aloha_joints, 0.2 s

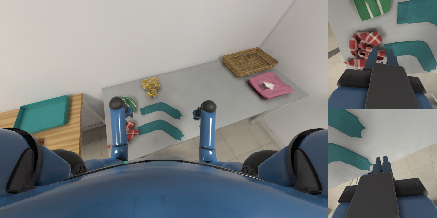R joints 5 -3 117 1 -106 -7, 440 -240 970, 16 1 -99, 5 -100 0, 8. L joints 6 0 117 0 -107 -1, 451 256 982, 17 1 -99, 10 -100 1, 30. Torso joints 791. Base. Head 0 60. Camera 97 0 1700, 50 0 -87, 0 -100 0
[0.113, -0.002, 2.042, 0.009, -1.873, -0.011, 0.32, 0.080, -0.045, 2.050, 0.022, -1.843, -0.121, 0.08, 0.791, 0.000, 0.000, 0.000, 0.002, 1.048]

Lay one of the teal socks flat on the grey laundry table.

[0.090, -0.010, 2.044, -0.005, -1.881, 0.134, 0.39, 0.043, -0.056, 2.060, 0.015, -1.860, -0.154, 0.39, 0.791, 0.000, 0.000, 0.000, 0.003, 1.048]
